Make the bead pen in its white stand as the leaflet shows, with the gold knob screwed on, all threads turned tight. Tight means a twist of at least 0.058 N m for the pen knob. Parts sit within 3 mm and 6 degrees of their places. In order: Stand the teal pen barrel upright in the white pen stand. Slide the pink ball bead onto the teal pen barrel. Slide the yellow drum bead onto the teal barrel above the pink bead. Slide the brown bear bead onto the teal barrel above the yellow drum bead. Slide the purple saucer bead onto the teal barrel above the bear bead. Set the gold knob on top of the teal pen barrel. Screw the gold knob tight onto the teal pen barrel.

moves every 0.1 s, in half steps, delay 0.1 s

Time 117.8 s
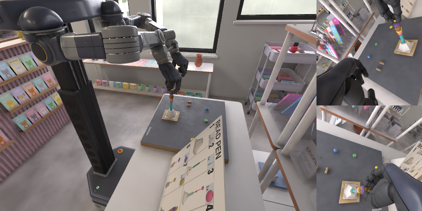C535 R513597419488599512571517431009t513535624i524560625m507559625r490543557l478541552e475528358 L527603470500600500438500578018t517476606i517430608m506457574r490460566l478461560e472538557

Rt501497500i500503500m500503500
Ri500501500
R497500499500498500500t500498500i500501500m500502500r500500502l500500502
R497500499500482500500t501498500l501497503
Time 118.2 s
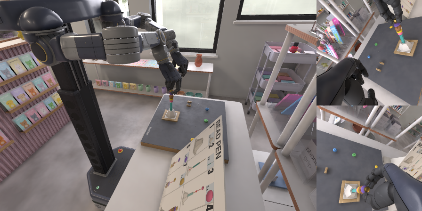C535 R513597419488598512570518431015t514532624i524563625m507562625r490543558l478541552e475528358 L527603470500600500438500578018t517476606i517430608m506457574r490460566l478461560e472538557

R496500500501462502500r500497504l501499503
R497500499502438503500m500501501r500499503e480494463
R499500498502418503500l500500502
R497498499501408502500t500499501r500500502e469502449
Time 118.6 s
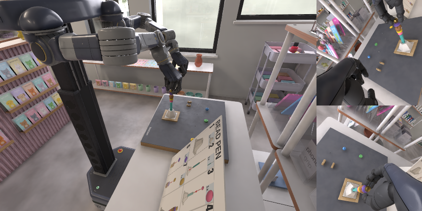C535 R513597419482598507590520461018t515530624i524563625m507564625r490541562l479540556e471527351 L527603470500600500438500578018t517476606i517430608m506457574r490460566l478461560e472538557

R496498500501406502500r500500502l500500502
R496500500500406500500r500500502l500500502e471510459
R497500499501406497500r500500502
R497498499502420496500
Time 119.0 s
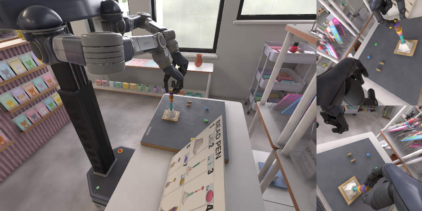C535 R513598419481598493593521529019t515529625i524563625m507564625r490541564l478540558e465530342 L527603470500600500438500578018t517476606i517430608m506457574r490460566l478461560e472538557

R497500499504442495500r500500501l501500501e483518480
R496500498502468496500r500499501
R498498497501488497500
R497498499l500499501
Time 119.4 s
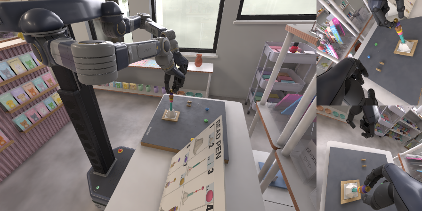C535 R513598418487598489577517561019t515529625i524563625m507564625r490540565l479540559e463532339 L527603470500600500438500578018t517476606i517430608m506457574r490460566l478461560e472538557

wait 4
R496500498
hold
hold
R498498501501500502500
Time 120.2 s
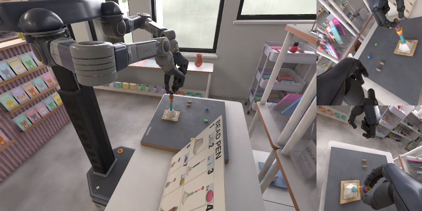C535 R513598418487599489577517562019t515529625i524563625m507564625r490540566l478539560e463532339 L527603470500600500438500578018t517476606i517430608m506457574r490460566l478461560e472538557

Rt500506500i500497501m500495500
hold
Rt500506500i500495500m500494500
Rt500504499i499497499m500498499
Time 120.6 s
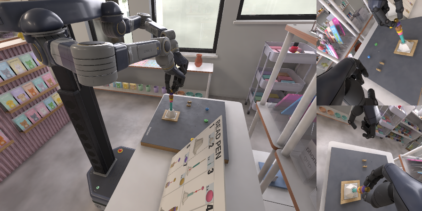C535 R513598419486598489577518562011t515534625i524560626m507560626r490540566l478539560e463532339 L527603470500600500438500578018t517476606i517430608m506457574r490460566l478461560e472538557

Rt501510496i499495498m499495497r500500498l501501498
Rt502516494i499493497m499493496r500500497
R497498499500504500500t501514495i499494498m499493497l501500497
R497498499500524500500r500500497l501500497
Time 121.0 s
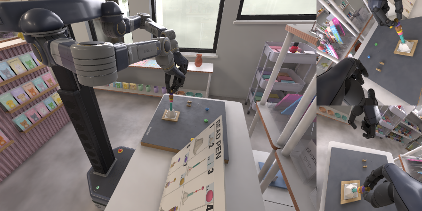C535 R513598419486598489577518561007t515536624i524558625m506559624r490540563l479539558e463532339 L527603470500600500438500578018t517476606i517430608m506457574r490460566l478461560e472538557

R496498498500548500500r500500497
R496498498500574500500m500494498r500500497l500500498
R497498499498590501500t502512496i499494498r500500497l500500498
R499500498498602501500t503514496i499493498l500500498
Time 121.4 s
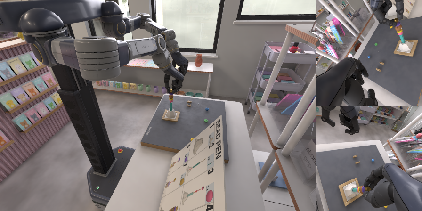C535 R513598419482598497597518515007t514537624i524558625m506558625r490540560l479539555e466529343 L527603470500600500438500578018t517476606i517430608m506457574r490460566l478461560e472538557

R498500497500610500500t503516494i498492497m500493497r500501497l500501498
R496498498500614500500t504518493i498492497m500492497l500501498e541504564
R496500498498614501500t505519493m500491496l500501498
R495500499498614501500r499501499e536512572
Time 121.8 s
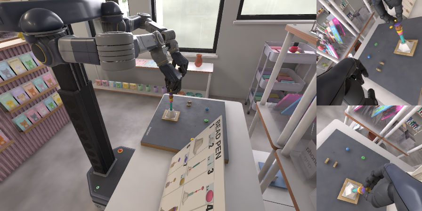C535 R513598419486598512576518437006t512537624i524556625m506559625r490541557l479540552e475531356 L527603470500600500438500578018t517476606i517430608m506457574r490460566l478461560e472538557

R495500499498614501500t507518493l500501499e530506569
R495500499498598501500e521486558
R495500499500574500500t509517494r500502499l500501499e512484539
R495498499500544500500t508515495i499494498m499492497
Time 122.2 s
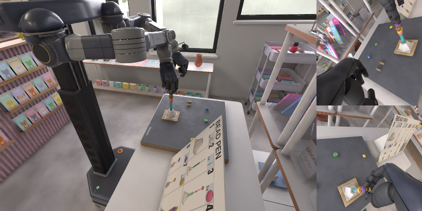C535 R513598419498599517515517403006t512537624i524557625m507559624r490542556l478541551e479529368 L527603470500600500438500578018t517476606i517430608m506457574r490460566l478461560e472538557

Rt508512496i499495498m499494498
hold
Rt508515495i498493497m499493497
Rt508517494i497491497m499492497
Rt508518494
Rt508516494
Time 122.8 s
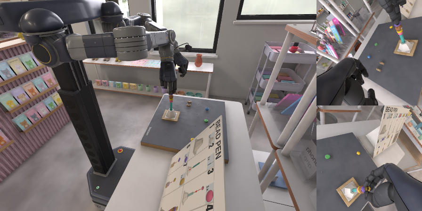C535 R513598419498599517508517402005t513538624i524558625m506557624r490543556l478542551e479529369 L527603470500600500438500578018t517476606i517430608m506457574r490460566l478461560e472538557

R499498498502498499500t507511496i498493497m500496498
R499498498502494499500t507508498i499494498m501498499
R498498497502490499500t506506499i499495499m501499500
R498498497500490500500t505504499i499496499m500499500
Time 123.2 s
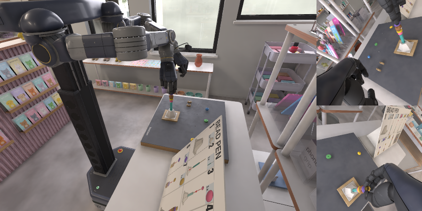C535 R513598419498598518512518402006t514537624i524559625m506558624r490543556l478542551e479529368 L527603470500600500438500578018t517476606i517430608m506457574r490460566l478461560e472538557

R497500499500492500500t504504499i499497499r500500501l501500501
R497500499t504503499m500499500r500499502l501499502
Rt503503499i499498499m501500500r500499503l501499503
hold
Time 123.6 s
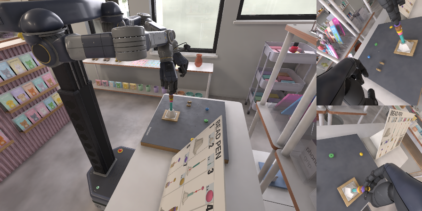C535 R513598419497598517516518403008t515536624i524559625m506558625r490542557l479541552e479529367 L527603470500600500438500578018t517476606i517430608m506457574r490460566l478461560e472538557

Rt501503499r500499502l500499502
Rr500499502
R497498499500498500500l500499502
R497498499500496500500t500502499i500499499
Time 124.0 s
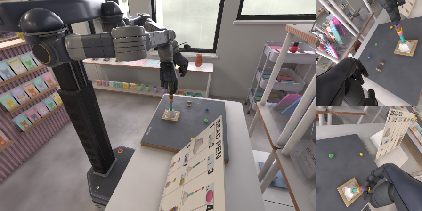C535 R513598419497598517517518403009t516535624i524559625m507559625r490541560l478540555e479529367 L527603470500600500438500578018t517476606i517430608m506457574r490460566l478461560e472538557

R497500499500496500500t500501500i500499500l501500500
Rt500499500i500501500m500501500r500500499l500501499
Rt500498500i500502500m500502500
Rt500497500i500503500m500504500l500500499
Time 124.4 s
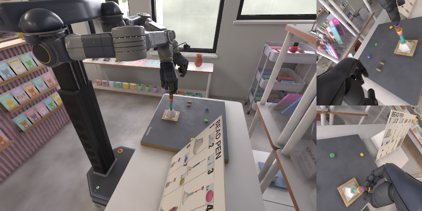C535 R513598419496598517518518403011t516534624i524560625m507560625r490541560l478540554e479529367 L527603470500600500438500578018t517476606i517430608m506457574r490460566l478461560e472538557

Rt500496500i500504500m500504500
Rt500494500i500505500m500505500r500500502l500500501
Rl500499504
hold
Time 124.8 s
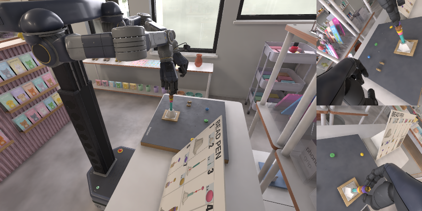C535 R513598419496598517518518403022t515528624i524565625m507565625r490541561l478540555e479529367 L527603470500600500438500578018t517476606i517430608m506457574r490460566l478461560e472538557

Rr500500502l501499503
Rr500500502l501500502
Rr500500502
Rr500500502
Rr500500502
hold
Rt500502500i500499500m500499500r500499501
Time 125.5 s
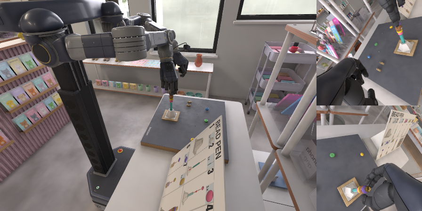C535 R513598419496598517518518403023t515527624i524566625m507566625r490541565l479539559e479529367 L527603470500600500438500578018t517476606i517430608m506457574r490460566l478461560e472538557

R496498498t500505500i500496500m500495500
R496496498499498498500
Rt499504500i500496500m500495500
R498498497500498500500t499504500i500496500m500495500
R498500497500496500500t500504500i500496500
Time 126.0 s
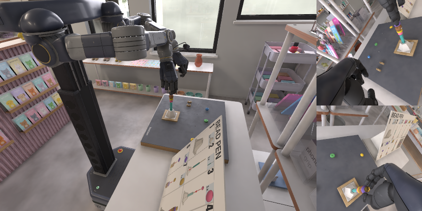C535 R513597419497599517520517403013t515532624i524562625m507560625r490540566l479539559e479529367 L527603470500600500438500578018t517476606i517430608m506457574r490460566l478461560e472538557

R497500499t500502500i500499500m500499500
Rt500502499r500501498l500500499
Rt500504499i500499500m499498499l500500498
Rt500503499r500500498
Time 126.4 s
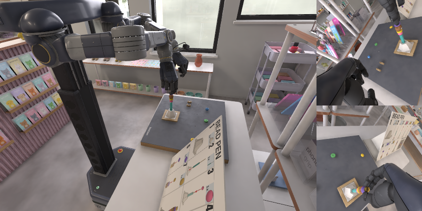C535 R513598419497599517521517404010t515535624i524560625m506559625r490541564l479539558e479529367 L527603470500600500438500578018t517476606i517430608m506457574r490460566l478461560e472538557

Rr500500498
hold
R496500498500498500500l500500499
R496500498500496500500
Rt500501500m500499500
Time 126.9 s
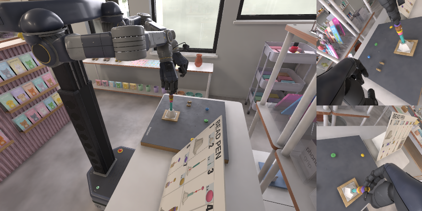C535 R513598419496599517522517404009t515535624i524559626m506558625r490541563l478539557e479529367 L527603470500600500438500578018t517476606i517430608m506457574r490460566l478461560e472538557

Rt500499500i500501500m500501500l500500501
Rt500498500i500502500m500502500
Rt500497500i500504500m500504500
Rt500496500i500505500m500505500
Rt500495500i500505500m500506500r500500502
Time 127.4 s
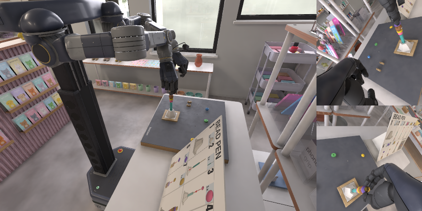C535 R513598419496599516523517404016t515531624i524563625m506562625r490541563l478539557e479529367 L527603470500600500438500578018t517476606i517430608m506457574r490460566l478461560e472538557

Rl501500501
Rl501500502
Rr500500502
Rl500500501
hold
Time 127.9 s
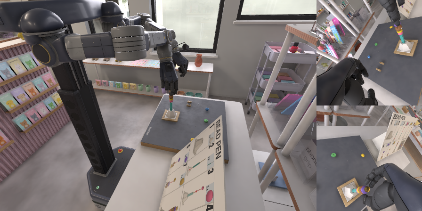C535 R513598419496599516523517404023t515528624i524566625m506566625r490540566l479539559e479529367 L527603470500600500438500578018t517476606i517430608m506457574r490460566l478461560e472538557

hold
R499498498502498499500t500505500i500494500m500495500
hold
Ri500494500
R497500499500498500500t500504500i499495500m500495500
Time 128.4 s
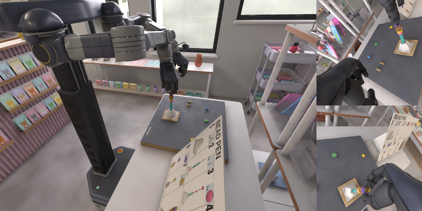C535 R513598419496598517524518404014t515532624i524561626m506561625r490540566l479539559e478529366 L527603470500600500438500578018t517476606i517430608m506457574r490460566l478461560e472538557

Rt500504500
R496500498500498500500t500502499i499498499m500499499r500500499l500500499
Rr500500498l500500498
R497498499t501503499i500497499m500498499
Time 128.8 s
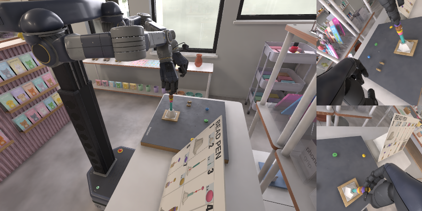C535 R513598419496598517525517405010t515534624i523558625m506560625r490540565l478539559e478529366 L527603470500600500438500578018t517476606i517430608m506457574r490460566l478461560e472538557

R497498499r500500498
Rl501501499
hold
Rm500499500
hold
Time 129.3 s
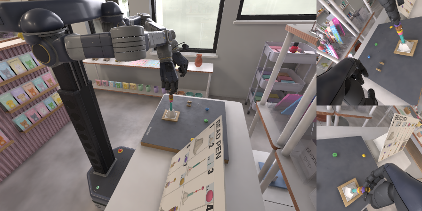C535 R513598419496598517525517405009t515534624i524558626m506559625r490540563l479540557e478529366 L527603470500600500438500578018t517476606i517430608m506457574r490460566l478461560e472538557

Rt500503500i500499500
Rt500501500
Rt500499500i500501500m500501500
Rt500498500i500502500m500502500
Rt500496500i500504500m500504500
Rt500495500i500505500m500505500
Ri500507500m500505500r500500501l500499501
Rm500504500r500500502
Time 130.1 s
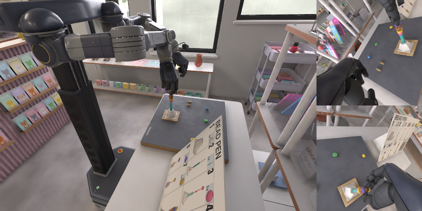C535 R513598419496598517525517405018t515529624i524562626m506563625r490540563l479540557e478529366 L527603470500600500438500578018t517476606i517430608m506457574r490460566l478461560e472538557

Rl500500502
Rr500500502l500500502
hold
hold
R497484499t500492500i500507500m500508500e501488502
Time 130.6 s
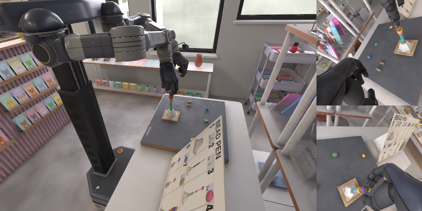C535 R513598419496598517525517405023t515528624i524566626m506566625r491540566l479539560e478529366 L527603470500600500438500578018t517476606i517430608m506457574r490460566l478461560e472538557

R497468499500498500500t500490500i500510500m500510500e498476497
R497454495500486500500t500491500e494472490
R495446491500474500500e488468479
R489444478500466500500e480464467
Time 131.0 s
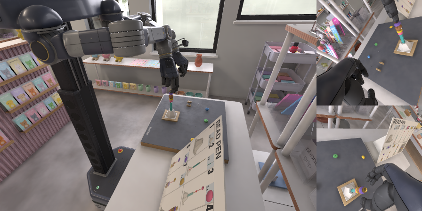C535 R513590418494598517532517407042t515519624i524576626m506576625r491540566l479539560e477522364 L527603470499600500438500578018t517476606i517430608m506457574r490460566l478461560e472537557

R483454464500466500500e472470449
R478464452500466500500e464472440
R477474446500466500500
R476480444500466500500
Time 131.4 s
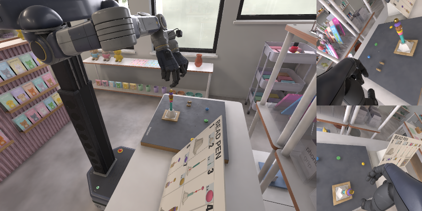C535 R510581410490598514555517418043t515518624i524576626m506576625r491540566l479539560e469516351 L527603470500600500438500578018t517476606i517430608m506457574r490460566l478461560e472537557

R476482444500466500500
R476484444500466500500
R476486449500468500500e442492442
R484490470500480500500
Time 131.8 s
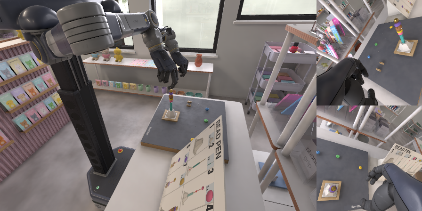C535 R505577398487599511574517435043t515518624i524576626m506576625r491540566l479539560e457514337 L527603470500600500438500578018t517476606i517430608m506457574r490460566l478461560e472537557

R494496490
hold
hold
hold
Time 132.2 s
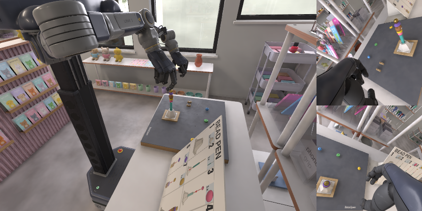C535 R504577395486598511578517440043t515518624i524576626m506576625r491540566l479539560e455514336 L527603470500600500438500578018t517476606i517430608m506457574r490460566l478461560e472537557

hold
hold
hold
hold
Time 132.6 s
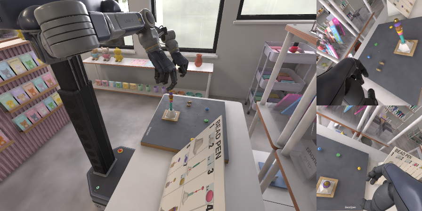C535 R504577395486598511578517440043t515518624i524576626m506576625r491540566l479539560e455514336 L527603470500600500438500578018t517476606i517430608m506457574r490460566l478461560e472537557

hold
hold
hold
hold
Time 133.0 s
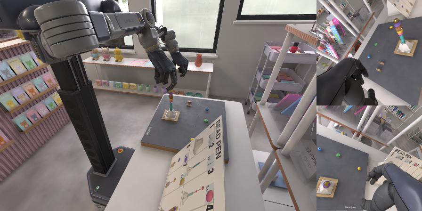C535 R504577396486598511578517440043t515518624i524576626m506576625r491540566l479539560e455514336 L527603470500600500438500578018t517476606i517430608m506457574r490460566l478461560e472537557

hold
hold
hold
hold
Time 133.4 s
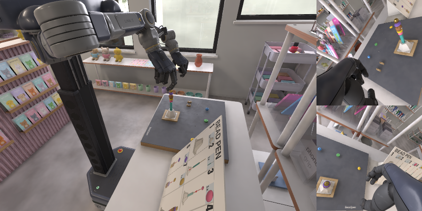C535 R504577395486598511578517440043t515518624i524576626m506576625r491540566l479539560e455514336 L527603470500600500438500578018t517476606i517430608m506457574r490460566l478461560e472537557

done
